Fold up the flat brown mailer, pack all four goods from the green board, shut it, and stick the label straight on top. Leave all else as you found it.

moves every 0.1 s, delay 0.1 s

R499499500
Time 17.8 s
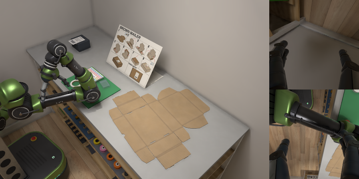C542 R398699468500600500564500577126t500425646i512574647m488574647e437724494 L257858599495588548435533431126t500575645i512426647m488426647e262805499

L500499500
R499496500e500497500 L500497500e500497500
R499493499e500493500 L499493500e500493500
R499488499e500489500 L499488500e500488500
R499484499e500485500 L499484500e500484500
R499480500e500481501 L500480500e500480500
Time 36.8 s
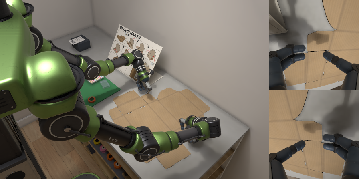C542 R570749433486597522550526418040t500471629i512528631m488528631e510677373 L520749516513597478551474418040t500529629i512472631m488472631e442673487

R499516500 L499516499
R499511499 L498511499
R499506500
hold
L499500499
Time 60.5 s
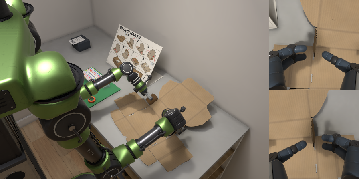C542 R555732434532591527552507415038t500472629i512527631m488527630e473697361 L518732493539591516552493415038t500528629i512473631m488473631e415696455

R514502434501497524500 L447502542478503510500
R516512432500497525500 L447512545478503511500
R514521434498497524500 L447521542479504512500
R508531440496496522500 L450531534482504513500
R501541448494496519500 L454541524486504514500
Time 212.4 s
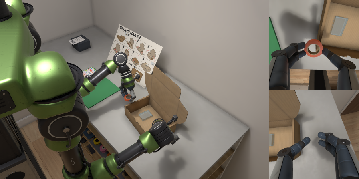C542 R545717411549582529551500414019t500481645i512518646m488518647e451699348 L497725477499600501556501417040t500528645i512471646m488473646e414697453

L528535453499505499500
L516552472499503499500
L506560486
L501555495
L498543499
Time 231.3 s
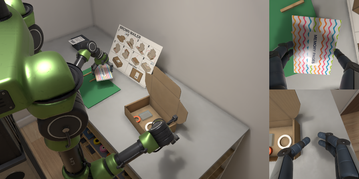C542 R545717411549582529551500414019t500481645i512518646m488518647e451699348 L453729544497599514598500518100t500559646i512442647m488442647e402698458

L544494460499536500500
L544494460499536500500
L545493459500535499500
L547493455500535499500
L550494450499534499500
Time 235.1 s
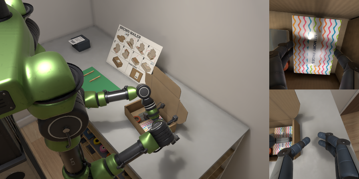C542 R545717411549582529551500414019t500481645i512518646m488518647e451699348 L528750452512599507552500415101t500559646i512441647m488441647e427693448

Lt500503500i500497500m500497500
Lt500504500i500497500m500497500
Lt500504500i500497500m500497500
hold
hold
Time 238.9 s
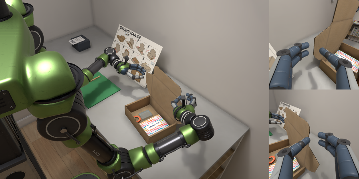C542 R560684439520521596595473486019t500481645i512518646m488518647e486693359 L513707513595524479477502403026t500522645i512479647m488479647e414693471

R487500527499492492500
R482501535498488487500
R481501534498487482500
R485501525498486477500
R490501515497487472500
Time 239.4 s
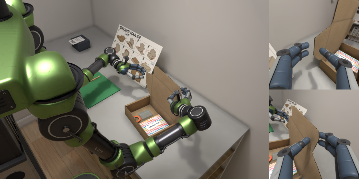C542 R554684451510520597589455500019t500481645i512518646m488518647e489692364 L513708513595524479477502403026t500522645i512479647m488479647e414693471

R491501503497488468500
R489501494497490465500
R484501487498491460500
R481501483498491456500
R479501482498490453500
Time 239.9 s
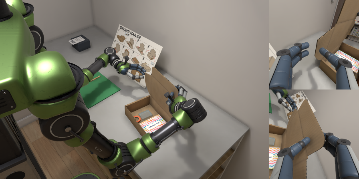C542 R549685450506520598555418514020t500481645i512519647m488518647e484693363 L513707513595524479477502403026t500522645i512479647m488479647e414693471

R479502482497490452500
R481503484497490453500
R484504486497490454500
R488505489498490454500i500496499
R491507491498490453500i500494499
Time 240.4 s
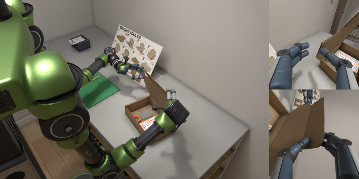C542 R542687444505521598492403521025t500478646i512522647m488518647e470698358 L513707513595524479477502403026t500523646i512479647m488479647e414693471

R495508494498490451500t500504499
R498510496497490449500i500492498
R500512498497491450500t500505499i500491498
R501513500498492455500t500507499i500490498
R502515501498494464500t500508498i500490498
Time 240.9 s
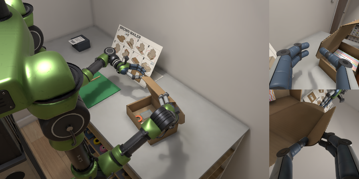C542 R541691443504521598431430518026t500477647i512521647m488518647e457699351 L513707513595524479477502403026t500522646i512479647m488479647e414693471

R503517502499496473500t500509497i500490498
R504519502499497482500t500509497i500489498
R506519503500498488500t500510496i500489497
R507519504i500488497
R508516505i500488496
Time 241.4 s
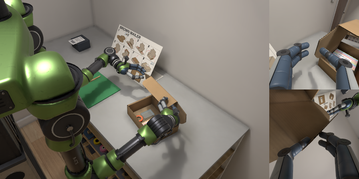C542 R543698444505521598414450514018t500484644i512520648m488518647e454699349 L513707513595524479477502403026t500522646i512479647m488479647e414693471

R506511503i500488496
R503505501499501502500t500501500
R497496496500504513500t500500501i500490496
R492488493501506528500t500498501
R491482493502510544500t500498501
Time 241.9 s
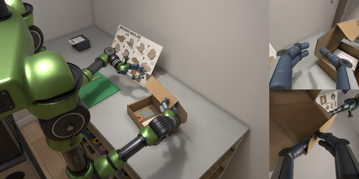C542 R544699444505521598421441517014t500485644i512515646m488518647e455699350 L513707513595524479477502403026t500522646i512479647m488479647e414693471

R493479495502512556500t500498501i500494498
R496477498503514565500t500498501
R499478498503514569500t500497501i500498500
R505483490502512563500i500501500
R511488479502511555500i500502501
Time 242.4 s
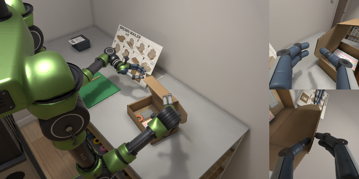C542 R543691443507520598495402520016t500482646i512511644m488518647e468698356 L513708513595524479477502403026t500522646i512479647m488479647e414693471

R518492463504514550500i500503501
R523495454505519548500t500497500i500508502m500503500
R526501457507521549500i500508502
R527508467509521549500t500497500i500507501m500503500
R527514479510520551500
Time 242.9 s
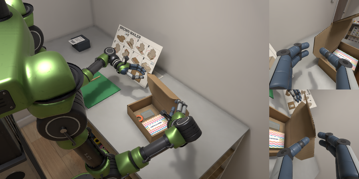C542 R552690428518519597562422504024t500479646i512519647m488520647e475697355 L513707513595524479477502403026t500522646i512479647m488479647e414693471

R528518487509518552500
R528520491508516552500
R526523494508514551500
R520532501507512542500
R512539508505509531500
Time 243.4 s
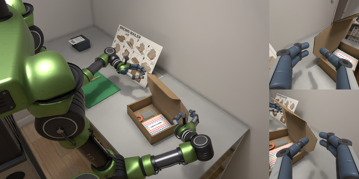C542 R563699425525523594596482479026t500478646i512521647m488521647e482695354 L513707513595524479477502403026t500522646i512479647m488479647e414693471

R506532509503506518500
hold
hold
hold
R499500499
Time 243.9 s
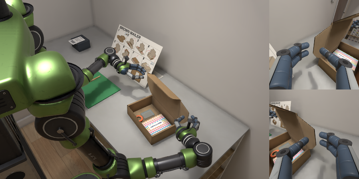C542 R565707427526524594596498474026t500478646i512521647m488521647e483695354 L513707513595524479477502403026t500522646i512479647m488479647e414693471

hold
R500500504500499499500t500503499i500499499m500498499 L506500496500501500500t500497499i500502499m500502499
R501499513500498499500t500507498i500496499m500495499 L517499492501502500500t500493498i500505499m500506499
R500499520500497499500t500505500i500496500m500495500 L524499487501503500500t500495500i500505500m500505500
R497499521t500504501 L522499484
R494499515t500503501i500497501m500496501 L513499485t500498501i500504500m500504500
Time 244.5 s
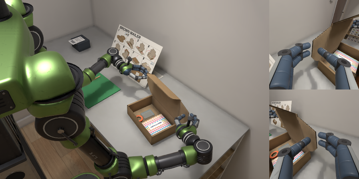C542 R565708432524524594597497476017t500483645i512517646m488517647e485694356 L519708510594524476475503403016t500517645i512484646m488484646e417692472

R493499507t500505500i500496500m500495500 L503499490t500496500i500505500m500505500
R494499500t500506500i500495500m500495500 L496499494t500495500m500499500
R494499496500501500500t500505500i500495500m500494500 L494499496t500495500i500504500m500498500
R494499495t500500499i500495500m500499499 L494500497t500496500i500505500m500498500
R494500495500501499500t500499499i500495500 L494500497501499500500t500496500
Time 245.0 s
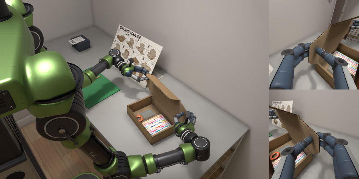C542 R563707434524524594597497476008t500488646i512512647m488513648e483695356 L519708507594524476475503403008t500511645i512489646m488483647e417692470

R494500496i500495500 L493500496t500495500i500505500
R493500496500501499500i500495500 L492500496t500497499i500503499m500504499
R492499496i500497500 L492500495t500488494i500510495m500512496
R492499496t500509496i500494497m500492497 L493500495501499499500t500480488i500517491m500519492
R490500497499502499500t500517491i500488493m500485494 L493500493501497500500t500478486i500518490m500520491
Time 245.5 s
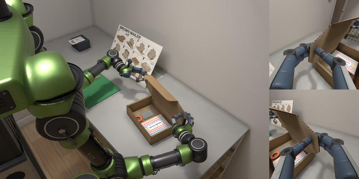C542 R561708432525524594597496475005t500488645i512506647m488513646e479696355 L517708506594524477476504403001t500508644i512492646m488487646e414694467

R487501497498506499500t500520490i500486492m500484493 L492500490501494501500i500519490m500518492
R484501498497511500500 L491500487501489503500t500480489
R481501499496516501500t500519491i500485492m500484493 L490501483501484504500
R479501501496519502500i500484492 L491501480501480505500
R477501503496522502500i500483491m500483492 L492501477500478504500
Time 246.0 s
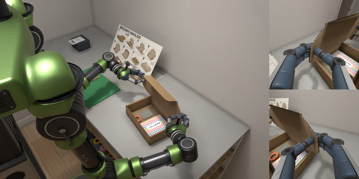C542 R555708431539528588592495461000t500493642i512506645m488510645e467698353 L514708501596529493491505401000t500505643i512493646m488488645e406698457

R476502505497524502500 L493502476500477503500
R475503507498525502500 L495503475499476503500
R476504508499525502500 L496504476499475503500
R477505510499525503500 L498505476498474503500t500482490i500520490m500514494
R479506510499525504500i500482491m500486494 L499506476497475502500
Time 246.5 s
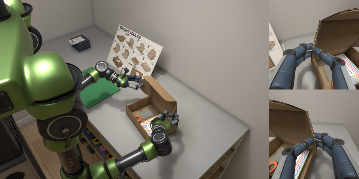C542 R547709433565533568573496432000t500493643i512506645m488508645e447699346 L511709493591533525525505403000t500506643i512492645m488490645e392699440

R479507511500524505500 L500507476496476502500
R480508510501521504500 L498508478495479501500
R480510508501515504500 L496511479496485501500t500481489m500512495
R481515504501509502500 L493515482497491501500
R481520498501504500500 L489520484499496499500
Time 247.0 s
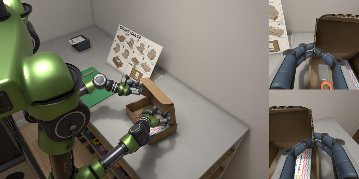C542 R540712436580536549552500415000t500492643i512506645m488507645e440698337 L510712486581536547550500413000t500506644i512492645m488491645e380698435

R482525494502501498500 L486525486501498498500
R483529492502500497500 L485528488502500497500
R486530493502499496500m500489494 L486529491504501497500
R489529494500498495500 L488528493505503497500
R492528495499496494500 L491527495506504497500
